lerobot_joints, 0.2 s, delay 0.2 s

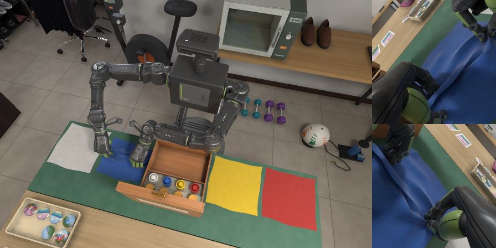R joints 86 80 -88 108 85 -51 7, 473 -352 775, 0 1 -100, 92 40 0, 0, tips 16 42 123, 25 51 126, 7 49 124, -10 43 56, -22 42 51. L joints 87 -9 -90 82 50 -80 77, 464 -188 775, 1 0 -100, -96 29 -1, 37, tips 15 -14 124, 21 -66 125, 4 -66 125, -13 -63 121, -28 -67 110. Torso joints 229. Base. Camera 844 170 1864, -52 -15 -84, -29 96 1
{"right_j1.pos": 85.5, "right_j2.pos": 79.7, "right_j3.pos": -87.9, "right_j4.pos": 108.2, "right_j5.pos": 84.7, "right_j6.pos": -51.1, "right_j7.pos": 6.6, "right_grip.pos": 0, "right_thumb_x.pos": 15.9, "right_thumb_y.pos": 42.0, "right_thumb_z.pos": 123.2, "right_index_x.pos": 24.9, "right_index_y.pos": 50.5, "right_index_z.pos": 125.8, "right_middle_x.pos": 7.0, "right_middle_y.pos": 49.2, "right_middle_z.pos": 123.8, "right_ring_x.pos": -9.9, "right_ring_y.pos": 42.9, "right_ring_z.pos": 55.9, "right_little_x.pos": -21.8, "right_little_y.pos": 41.6, "right_little_z.pos": 50.6, "left_j1.pos": 87.1, "left_j2.pos": -8.5, "left_j3.pos": -90.3, "left_j4.pos": 82.4, "left_j5.pos": 50.4, "left_j6.pos": -80.1, "left_j7.pos": 77.2, "left_grip.pos": 38, "left_thumb_x.pos": 15.3, "left_thumb_y.pos": -14.2, "left_thumb_z.pos": 124.2, "left_index_x.pos": 21.5, "left_index_y.pos": -65.6, "left_index_z.pos": 125.2, "left_middle_x.pos": 3.8, "left_middle_y.pos": -66.1, "left_middle_z.pos": 124.9, "left_ring_x.pos": -12.8, "left_ring_y.pos": -63.4, "left_ring_z.pos": 121.4, "left_little_x.pos": -27.7, "left_little_y.pos": -67.4, "left_little_z.pos": 109.5, "t1.pos": 229.3, "forward.pos": 0.0, "left.pos": 0.0, "turn_left.pos": 0.0}

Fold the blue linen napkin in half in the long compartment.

{"right_j1.pos": 85.5, "right_j2.pos": 79.7, "right_j3.pos": -88.0, "right_j4.pos": 108.2, "right_j5.pos": 84.7, "right_j6.pos": -51.1, "right_j7.pos": 6.6, "right_grip.pos": 0, "right_thumb_x.pos": 19.6, "right_thumb_y.pos": 70.9, "right_thumb_z.pos": 108.6, "right_index_x.pos": 18.1, "right_index_y.pos": 31.6, "right_index_z.pos": 117.5, "right_middle_x.pos": 4.9, "right_middle_y.pos": 37.6, "right_middle_z.pos": 116.2, "right_ring_x.pos": -10.0, "right_ring_y.pos": 43.2, "right_ring_z.pos": 55.8, "right_little_x.pos": -21.3, "right_little_y.pos": 41.2, "right_little_z.pos": 51.2, "left_j1.pos": 86.9, "left_j2.pos": -8.4, "left_j3.pos": -90.3, "left_j4.pos": 81.6, "left_j5.pos": 50.4, "left_j6.pos": -79.6, "left_j7.pos": 76.5, "left_grip.pos": 29, "left_thumb_x.pos": 15.0, "left_thumb_y.pos": -17.0, "left_thumb_z.pos": 123.8, "left_index_x.pos": 20.7, "left_index_y.pos": -58.6, "left_index_z.pos": 125.4, "left_middle_x.pos": 3.8, "left_middle_y.pos": -59.6, "left_middle_z.pos": 124.9, "left_ring_x.pos": -12.8, "left_ring_y.pos": -55.3, "left_ring_z.pos": 121.4, "left_little_x.pos": -27.8, "left_little_y.pos": -57.6, "left_little_z.pos": 109.5, "t1.pos": 229.1, "forward.pos": 0.0, "left.pos": 0.1, "turn_left.pos": 0.0}
